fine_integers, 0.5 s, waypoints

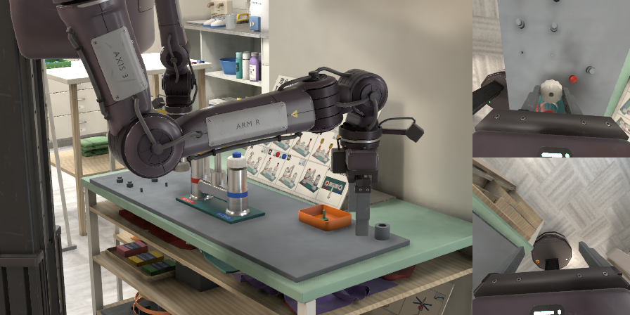R 477 -36 178, 0 0 -100, 0 -100 0, 110. L 104 631 88, 0 1 -100, 78 63 0, 44. Base. Camera 335 -1282 608, -5 97 -25, 100 4 -2
47694,-3619,17785,31391,3,-29,11000,10413,63131,8802,-13549,-28327,-85,4383,0,0,0

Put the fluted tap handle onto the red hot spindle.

47659,-3637,17800,31407,3,-15,11000,14238,58657,18451,-13543,-28375,-58,3213,7,-4,-10
